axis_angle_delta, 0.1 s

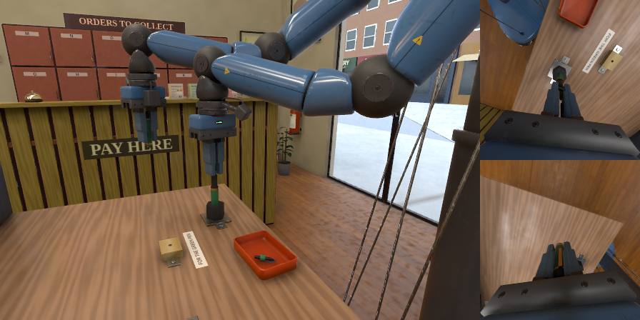R 683 -150 186, 0 0 -100, -71 -71 0, 18. L 515 -49 127, 1 1 -100, 83 56 1, 10. Base. Camera 501 550 309, -7 -96 -26, -100 8 -1

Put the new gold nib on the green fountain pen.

right position: 0.0 0.0 0.0; gripper: 0.0
left position: 0.0 -0.1 -0.1; rotation: -0.02 0.01 -1.00 28.0; gripper: 0.0
base: 0.0 0.0 0.0
